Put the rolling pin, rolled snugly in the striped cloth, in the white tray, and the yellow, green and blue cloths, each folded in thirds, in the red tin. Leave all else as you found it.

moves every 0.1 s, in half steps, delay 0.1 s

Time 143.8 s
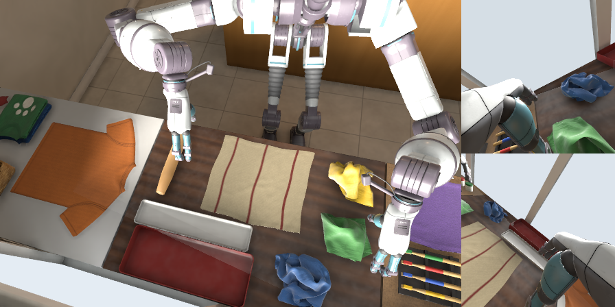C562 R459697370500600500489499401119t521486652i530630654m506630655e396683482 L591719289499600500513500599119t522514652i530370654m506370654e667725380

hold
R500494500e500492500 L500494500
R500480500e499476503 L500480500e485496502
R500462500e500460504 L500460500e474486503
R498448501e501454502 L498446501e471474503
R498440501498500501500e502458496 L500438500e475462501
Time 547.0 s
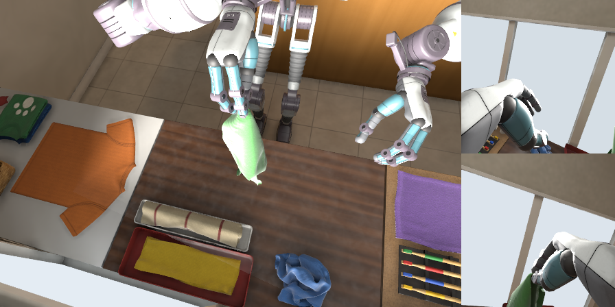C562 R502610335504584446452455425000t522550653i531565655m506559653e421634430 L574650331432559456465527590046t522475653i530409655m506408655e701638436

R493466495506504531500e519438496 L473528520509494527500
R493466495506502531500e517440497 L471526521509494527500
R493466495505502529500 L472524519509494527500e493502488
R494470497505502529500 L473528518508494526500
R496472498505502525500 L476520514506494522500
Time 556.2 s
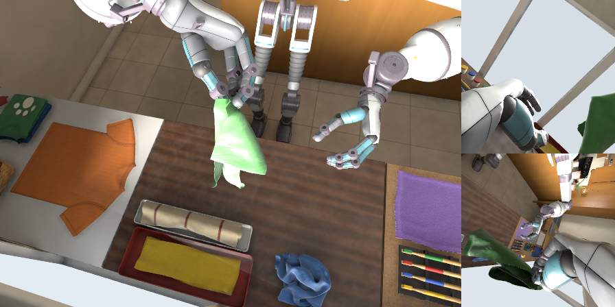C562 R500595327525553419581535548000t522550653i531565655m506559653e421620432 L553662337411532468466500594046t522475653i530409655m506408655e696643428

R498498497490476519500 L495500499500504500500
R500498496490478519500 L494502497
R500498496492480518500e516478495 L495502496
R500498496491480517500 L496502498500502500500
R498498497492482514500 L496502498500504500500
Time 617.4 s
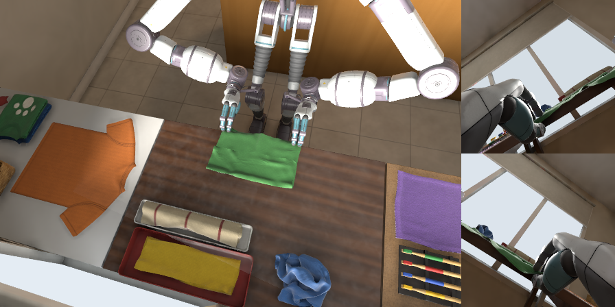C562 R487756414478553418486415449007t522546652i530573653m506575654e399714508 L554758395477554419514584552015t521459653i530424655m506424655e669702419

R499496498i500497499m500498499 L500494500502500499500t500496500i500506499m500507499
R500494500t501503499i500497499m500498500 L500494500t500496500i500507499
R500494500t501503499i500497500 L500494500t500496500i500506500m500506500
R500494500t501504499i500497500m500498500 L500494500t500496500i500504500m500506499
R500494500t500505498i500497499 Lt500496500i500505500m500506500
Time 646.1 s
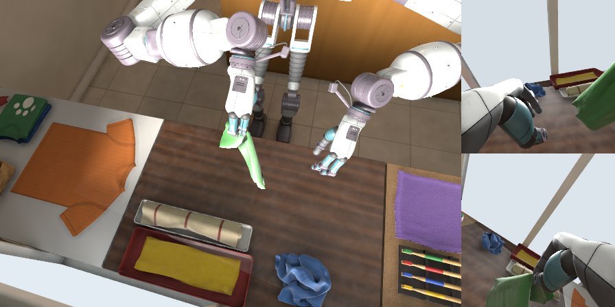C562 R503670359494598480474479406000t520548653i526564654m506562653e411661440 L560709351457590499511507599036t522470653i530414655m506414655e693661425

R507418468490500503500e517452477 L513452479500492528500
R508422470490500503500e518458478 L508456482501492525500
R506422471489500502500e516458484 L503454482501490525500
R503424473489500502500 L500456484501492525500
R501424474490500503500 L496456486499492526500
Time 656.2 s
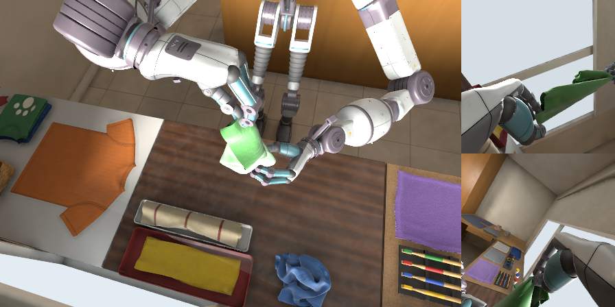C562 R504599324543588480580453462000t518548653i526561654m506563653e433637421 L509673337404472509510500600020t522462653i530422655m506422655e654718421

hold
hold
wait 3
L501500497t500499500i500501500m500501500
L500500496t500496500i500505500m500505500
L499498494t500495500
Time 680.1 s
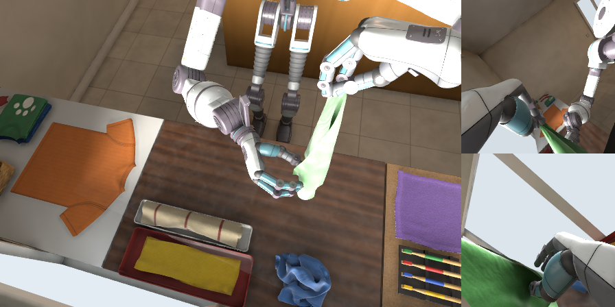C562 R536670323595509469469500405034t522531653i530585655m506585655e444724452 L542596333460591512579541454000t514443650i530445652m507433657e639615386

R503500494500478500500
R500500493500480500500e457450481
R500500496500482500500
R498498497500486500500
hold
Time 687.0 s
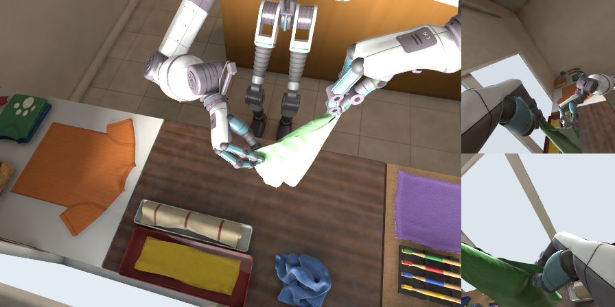C562 R511668336577548458455494411000t522544654i531563655m507563655e424714457 L545606332467594496594533512000t515443650i530444652m507434657e663616399

hold
hold
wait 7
R498500501 L500502500500498500500
R490498506503498505500 L499510503502492499500
R480496514505498513500 L500520507503486498500
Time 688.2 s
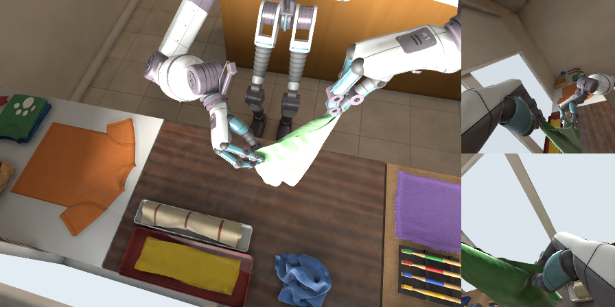C562 R511668337577549458455494411000t522544654i531563655m507563655e424713457 L545607332467594496593533514000t515443650i530444652m507434657e664616399

R470492520507498519500 L499528510502480496500
R465492523508498521500e458454503 L498532513502476496500e529494522
R461490525509498523500e455450505 L498536513502472496500
R457492525508498526500 L499538514504470495500
R456492528509498527500 L499542514504470495500
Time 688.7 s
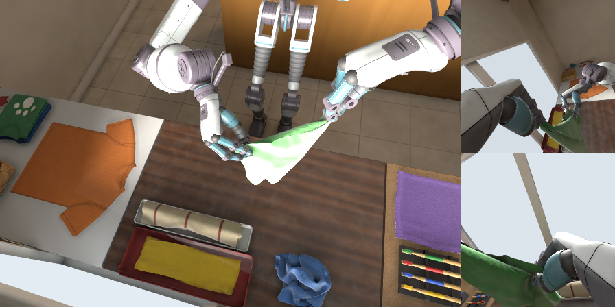C562 R503667342568563462458492410000t522545654i531563655m507563655e416705458 L545614334471596493590529532000t515443650i530444652m507434657e669615404

R454492529510496529500 L498542513504468495500
R454490529513496530500 L496544514504468495500
R457490529512496528500 L497546515504468495500
R460490527509498527500 L498544517504468495500e513490515
R466492529509498527500 L498544517503468494500e507484512
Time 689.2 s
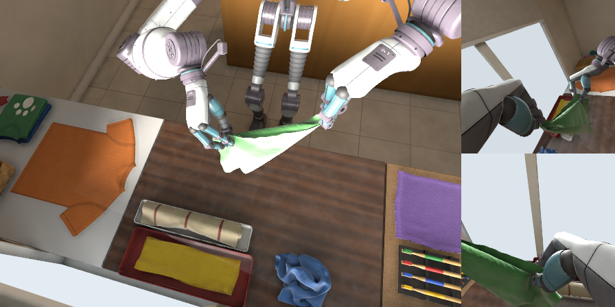C562 R490666350550581470463489408000t522545654i531563655m507563655e405691459 L545626338479597490577523559000t515443650i530444652m507434657e675614409

R468490528511498526500 L496542516503472494500e505486509
R472490528510498525500 L496542516502474496500
R475490528510498525500 L495544519502474496500
R479490531510496525500 L496546521504472495500
R481486534510496525500 L496548525504472495500
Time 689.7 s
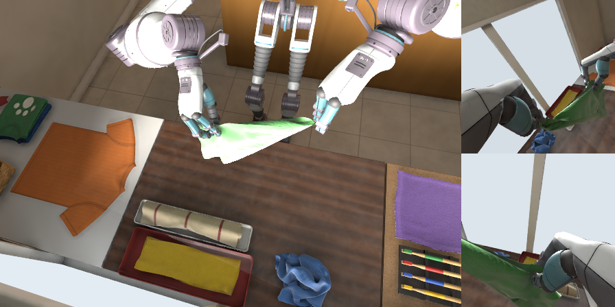C562 R483665357533591477466488407000t522545654i531563655m507563655e401683459 L544636342485598488563519575000t515443650i530444652m507434657e675613410

R481486534510498525500 L494548526504472495500
R482486536510498525500e486456496 L493548527503472494500e486488492
R483486535510498525500 L493548527503472494500e482484489
R483486535509498523500 L493546527504474495500e481488488
R487486533508498521500 L494544526504476495500e480492486
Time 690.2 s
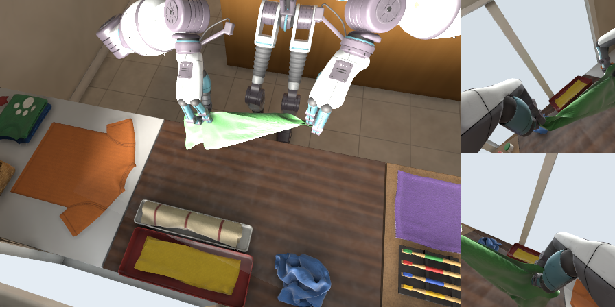C562 R477662366514598484470489405000t522545654i531563655m507563655e398673459 L544648349492599488544514589000t515443650i530444652m507434657e673611408

R487490530508498518500 L495542524504478495500e479494484
R490492527507498517500 L496536521502480496500e480494486
R491490521506498515500e493470500 L497530515502484496500
R493494516504500511500e490468503 L498522513502488496500
R494494510 L498510508501494497500
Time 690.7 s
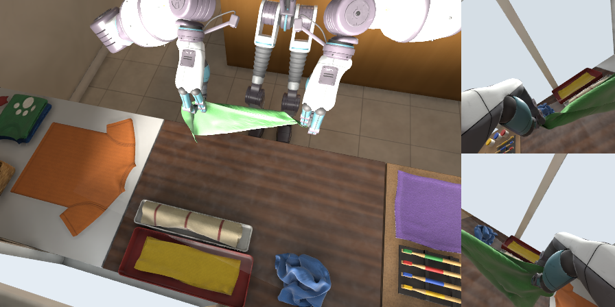C562 R474659373499599489473490404000t522545654i531563655m507563655e397665458 L543658354496599490528511595000t515443650i530444652m507434657e668610405

R498498504501500502500 L499504503
R500500500
hold
L502500499
hold
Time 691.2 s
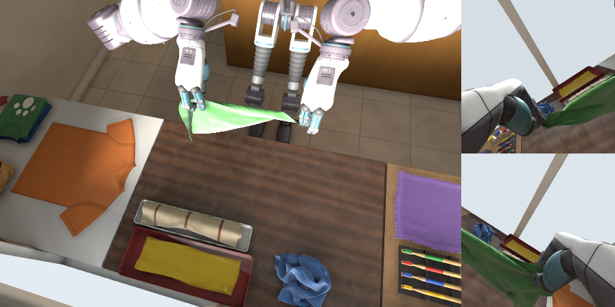C562 R474659374497599490473490404000t522545654i531563655m507563655e396663459 L543659355497599490527510596000t515443650i530444652m507434657e667609404

hold
hold
hold
hold
hold
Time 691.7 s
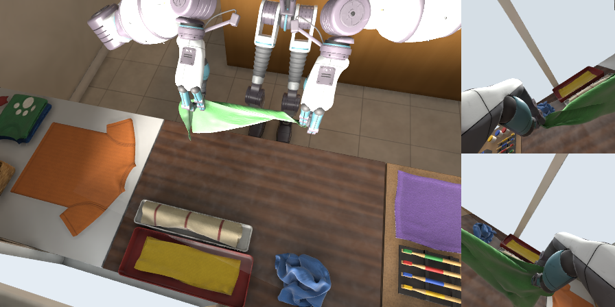C562 R474659374498599490473490404000t522545654i531563655m507563655e396663459 L543659355497599490527510596000t515443650i530444652m507434657e667609404

Ri498499499
Ri498507502
Ri499507502
Ri500507501
Rt501526488i500507501
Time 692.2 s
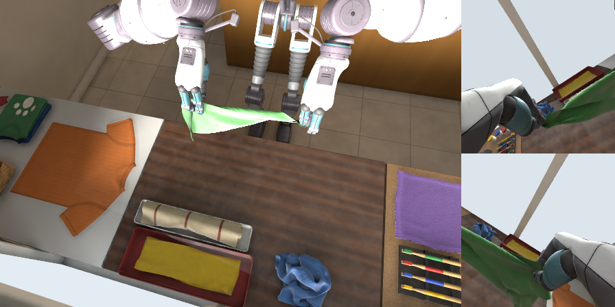C562 R474659374498599490473490404000t525554652i530578658m507563655e396663459 L543659355497599490527510596000t515443650i530444652m507434657e667609404

Ri500507501
Ri500507500
Ri500507500
Ri500507500
Ri500507500
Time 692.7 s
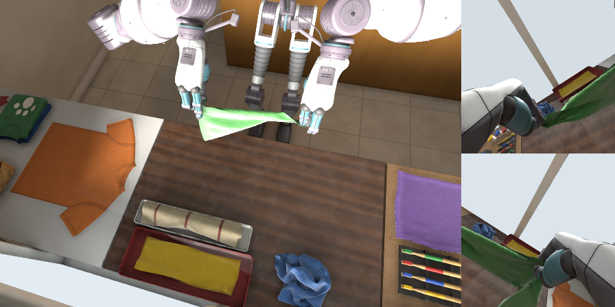C562 R474659374498599490474490404000t528566647i530591660m507558652e396663459 L543659355497599490527510596000t515443650i530444652m507434657e667609404

Ri501507500
Ri501507500
Ri501507500
Ri500507500
Ri500503500
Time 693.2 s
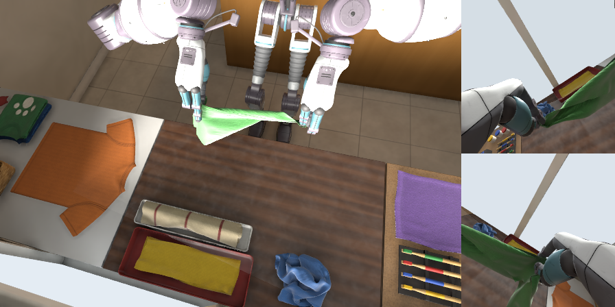C562 R474659374498599490474490404000t529573643i531600660m507555651e396663459 L543659355497599490527510596000t515443650i530444652m507434657e667609404

hold
Ri500501500
hold
hold
hold
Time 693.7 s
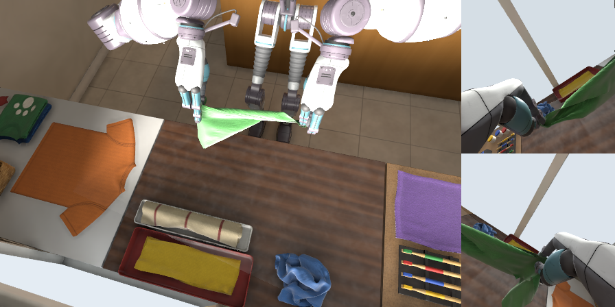C562 R474659374497599490474490404000t529574643i531602659m507555651e396663459 L543659355497599490527510596000t515443650i530444652m507434657e667609404

hold
hold
hold
Rt495499500i500497500m500501500
R500498500t492454511i499486497m499535504e497490502
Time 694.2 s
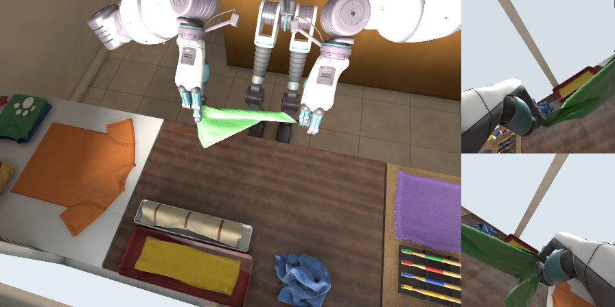C562 R474659374497599490474490404000t529574643i531601659m507555651e396663459 L543659355497599490527510596000t515443650i530444652m507434657e667609404

Rt491446511m498540504e493482504 L502498499
R500496500t490440506m499536501e491476508 L502496499
R500496500499500498500t497481501i500496498m500509500e490478510 L502494499
R499492498t501504500i500497498m500495500 L500492500
R502496499499500498500t502515500m500491500 L501494497
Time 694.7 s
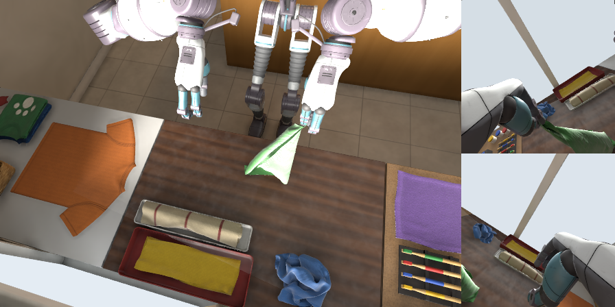C562 R474658373498599490474489404048t519520653i530586655m506592654e394658460 L543658354497599490527510596000t515443650i530444652m507434657e667609404

R502494499t502511500m500494500 L501492497
R501494497501502497500 L502490496498502501500
R499490498500502496500 L501488497
R497488499497502495500 L501484495497502499500
R491482501495502491500 L500478493497502499500
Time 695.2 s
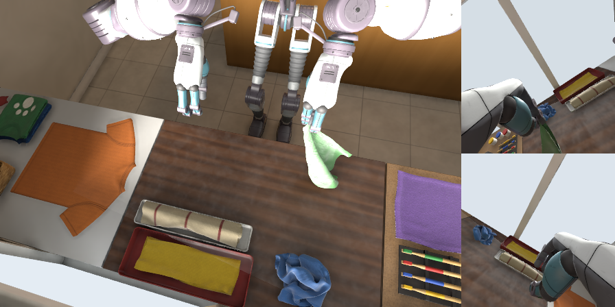C562 R474656373500599489472490404035t521530654i530585655m506586654e394658460 L543655354497599489528511595000t515443650i530444652m507434657e668609405

R487478501494504490500 L500468488496504500500
R487478501494504485500 L500462484494506501500
R491484501493504483500 L502458480494506501500e504492507
R494492497491506480500 L502456480492506502500e505490509
R499498494488506479500 L501454478492506502500e503486510
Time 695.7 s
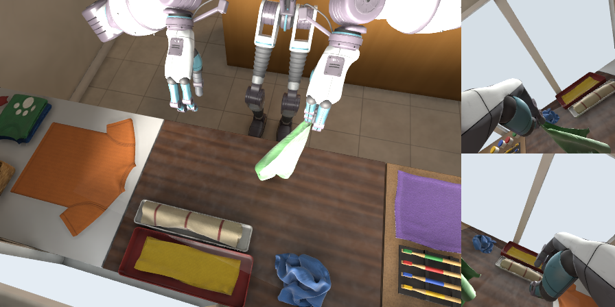C562 R472651373513598483467487406035t521531654i530585655m506586654e391660465 L543646349495599485532516593000t515443650i530444652m507433657e669607406

R502504492489508476500 L499450475491506501500
R506506487488508475500 L500448472491508501500
R511506482486508471500 L499444470491508501500
R515508482485508470500e505552516 L502444467492508502500
R519510480485510470500 L500440468489508502500
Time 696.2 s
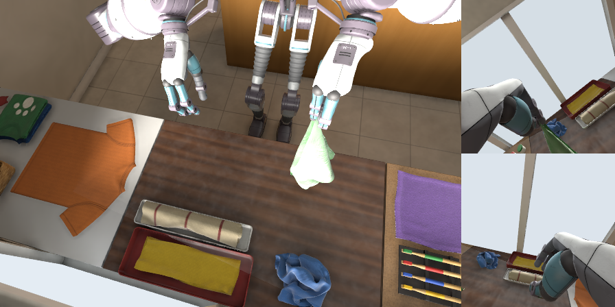C562 R474652369530591472459486410035t521531654i530585655m506586654e390666469 L543634343494597478537522590000t515443650i530445652m507433657e669605407

R520512479485510467500 L500442468489508502500e500488504
R520510479484510468500 L500444468489508502500e498486504
R520510482485510470500 L499448470491508501500
R522514483486510471500 L498450473492508502500
R524514482486508471500 L498454473492508502500
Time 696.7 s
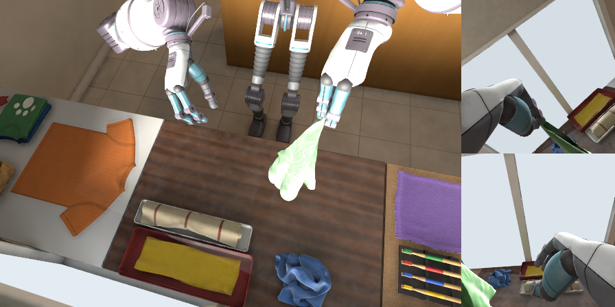C562 R480654364550576458448487415035t521531654i530585655m506586654e392679472 L543619335491595471543530585000t515443650i530445652m507433657e668602408

R527516480485508470500 L498456473492508502500
R532518479485508470500 L498456476491506501500
R534522478484510468500 L496456477491506501500e494488501
R535524477484510468500 L496456477491508501500e494488501
R536526479486510469500 L497458479492508502500e496492500
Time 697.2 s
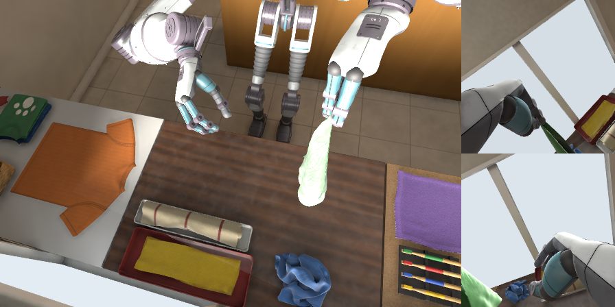C562 R489657358565551444438493422034t521531654i530585655m506586654e400699474 L542607328487593465549536579000t515443650i530445652m507433657e666600407

R538524478486510471500 L499462478492506502500e495494499
R536522479487508473500 L500466479492504502500
R534522483489508476500 L499470482494504501500
R526516485491506480500 L497472488496504500500
R522514490491506484500 L497480490496504500500
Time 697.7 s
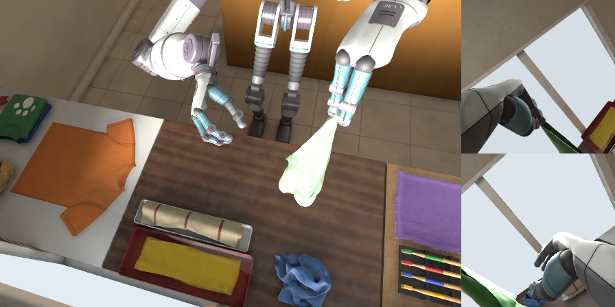C562 R497661353570530435432499426034t521531654i530585655m506586654e413715473 L541598323485591461552541575000t515443650i530445652m507433657e664598407

L499490494
R505504497498502497500
hold
R500500500
hold
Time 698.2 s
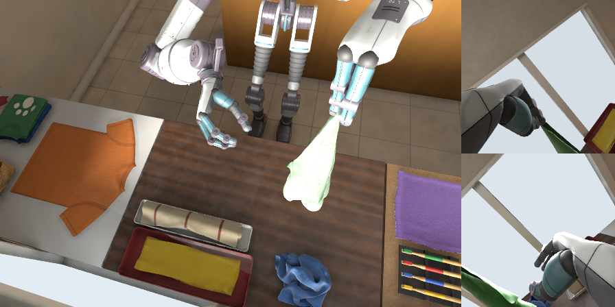C562 R499662352570526434431500427034t521531654i530585655m506586654e416719474 L541597322484590460552542574000t515443650i530445652m507433657e664598406

hold
hold
hold
hold
hold
